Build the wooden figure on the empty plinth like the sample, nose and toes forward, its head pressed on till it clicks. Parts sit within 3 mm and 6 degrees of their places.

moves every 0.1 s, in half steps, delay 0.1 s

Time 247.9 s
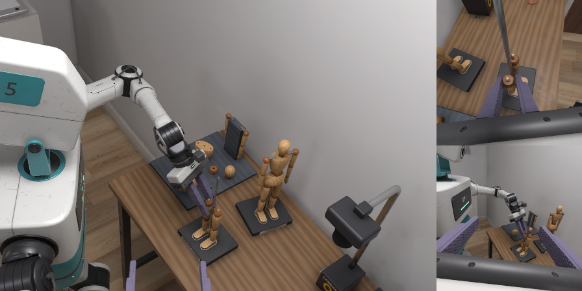C547 R503727377492521598600503508128e455765300 L529802466549581469447499415026e458757551

hold
hold
L496492504
L489478508e491478511
L478470518501496501500e484476518
L471470531501488501500
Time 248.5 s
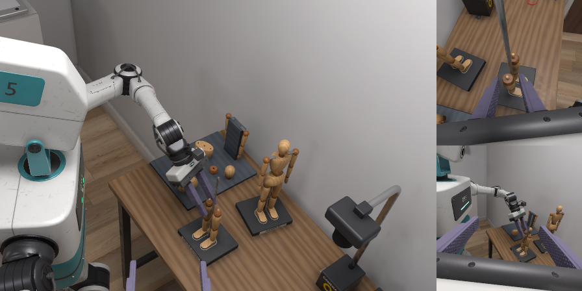C547 R503727377492521598600503508128e455765300 L528800467549581468446499416040e457755552

L468484547500474503500
L469506566501454504500
L469528577503442506518
L469538583503436506500
L467540587500432506500
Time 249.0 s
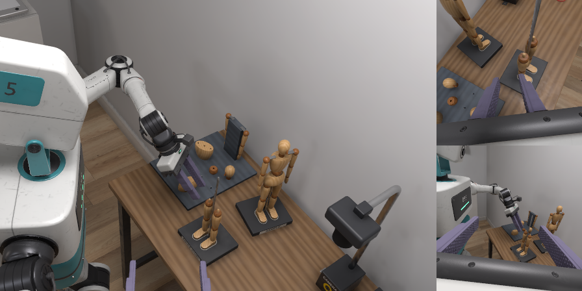C547 R503727377492521598600503508128e455765300 L520797479553583483470499405040e450753557

L464538587500430506500
L464536584500434506500
L466534577500440506500e490504501
L475538563500452506500
L489542544500468503500
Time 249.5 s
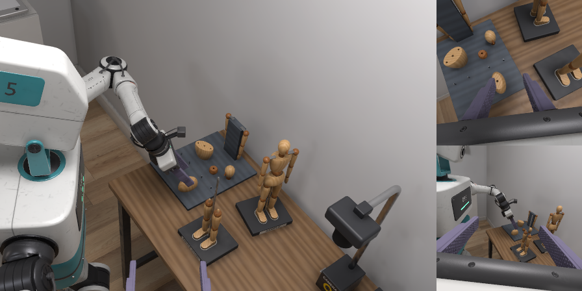C547 R503727377492521598600503508128e455765300 L510809504548586518536499407058e445756559

L500542525500482503500
L505534511
L504522504
hold
hold
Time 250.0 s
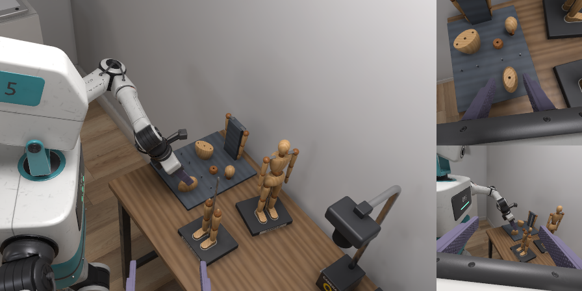C547 R503727377492521598600503508128e455765300 L509818511543587525550500414058e443759559

L500500497
hold
L503510500500500500497
L507526504
L513544507500502500500
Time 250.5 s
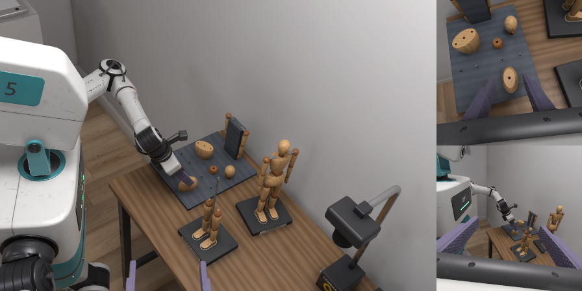C547 R503727377492521598600503508128e455765300 L510820511543587525550500414056e443760559

L517556509500502500497
L515554507
L511540506499500499497
L507524504
L503510503
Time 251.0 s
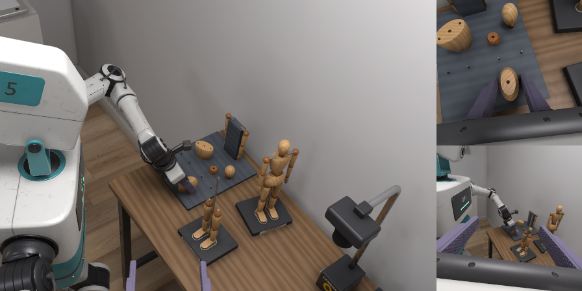C547 R503727377492521598600503508128e455765300 L513832513543587525550500413049e442764558

hold
hold
L500500500501500499497
hold
L499500499500500500497
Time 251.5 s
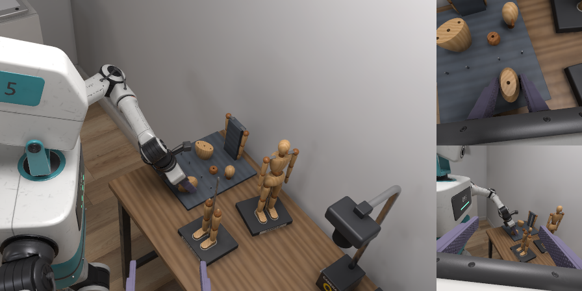C547 R503727377492521598600503508128e455765300 L514833513544586525550500413046e442765558

hold
L500500500500500500497
hold
L500500500500500500497
hold
L500490500
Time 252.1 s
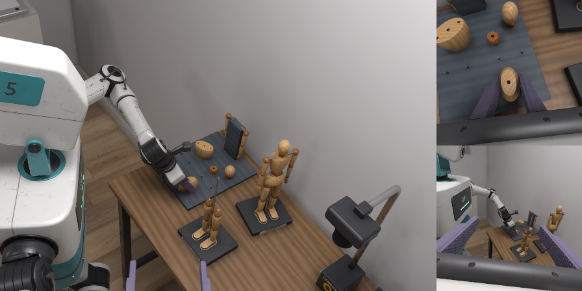C547 R503727377492521598600503508128e455765300 L513833513544586525550500413041e442765558

L500472500
L501462501
L500464500
L500474500
hold
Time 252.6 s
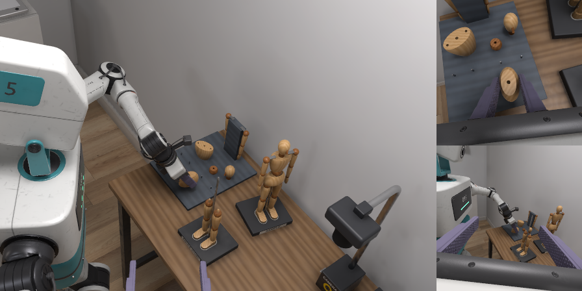C547 R503727377492521598600503508128e455765300 L513826513544586525550500413041e442763559

hold
hold
L501480499500502500500e504486501
L507456493500506500500e508476503
L520430481500520500500
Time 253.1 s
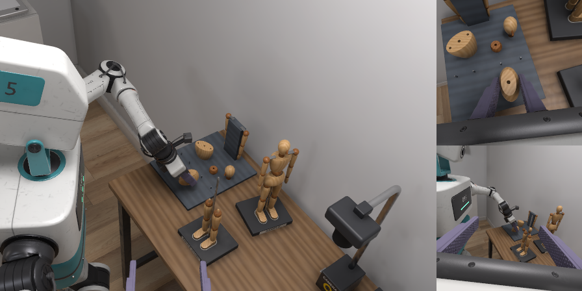C547 R503727378492521598600503508128e455765300 L514822513544586524549500413041e443761559

L535410467501532501500
L545398460500540500500
L549396453500546500500
L549394453500548500500
L548394451500548500500
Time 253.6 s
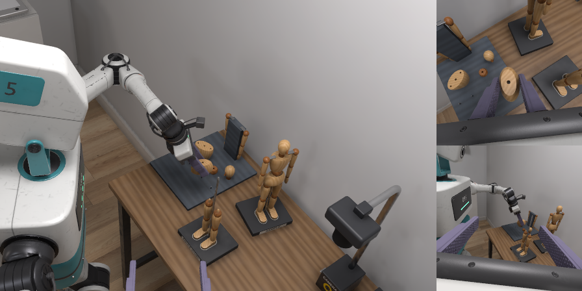C547 R503727377492521598600503508128e455765300 L524797503549587508517500401041e448752558

L542396443500550500500
L535398436499554499500e540460478
L524402427499558499500
L513406418500562497500
L503412408501564499500
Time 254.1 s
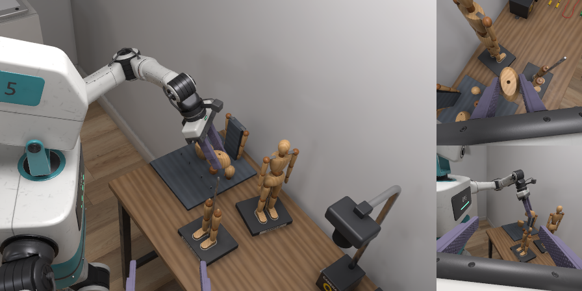C547 R503727378492521598600503508128e455765300 L533769485547587483467499406041e459742553

L496418407500564500500
L492432416499558499500
L490448432499548499500
L492480455499532499500
L496510473499518499500
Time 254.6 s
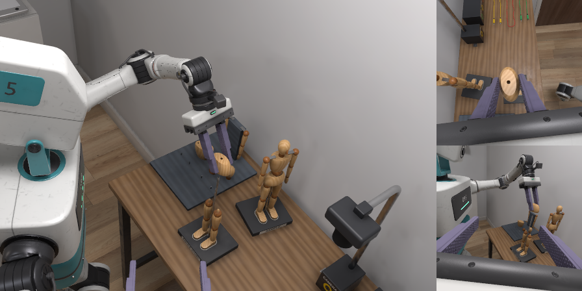C547 R503727377492521598600503508128e455765300 L532750464533586461424500435041e472734541

L500526489500508500500
L500526497
L500516500
hold
hold
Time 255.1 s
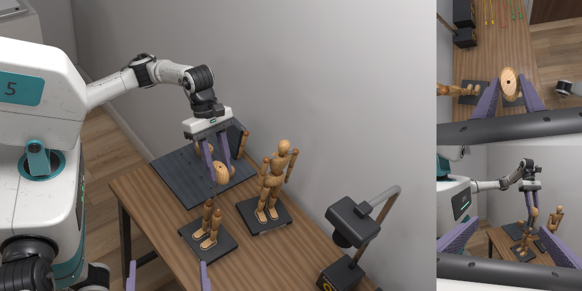C547 R503727377492521598600503508128e455765300 L532756461530586460420500439041e473737540

hold
L500502500500500500494
L500506503
L500508503
L500506500
L500506500
L500506500
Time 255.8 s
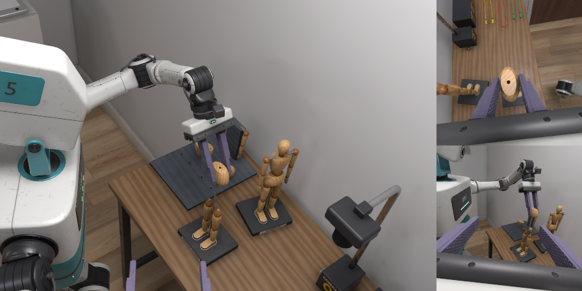C547 R503727377492521598600503508128e455765300 L532757462531586460421500439040e472738540

L500506500
L500508500
L500508500
hold
hold
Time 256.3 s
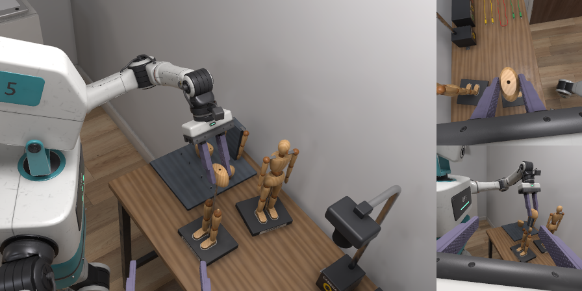C547 R503727377492521598600503508128e455765300 L532759461531586460421500439040e472739541

hold
L500518500
L500538500
L500552500499500499500
L500560500
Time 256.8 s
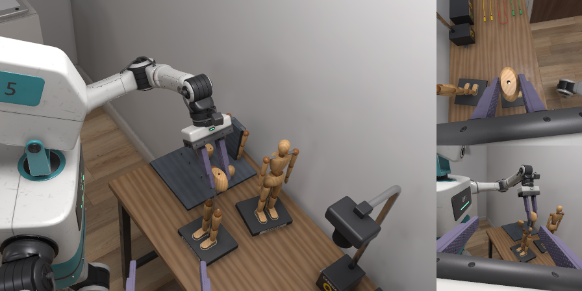C547 R503727377492521598600503508128e455765300 L532763461530586460421500439040e472741541

L500564500
L500564500
L500562500
L500558500
L500544500
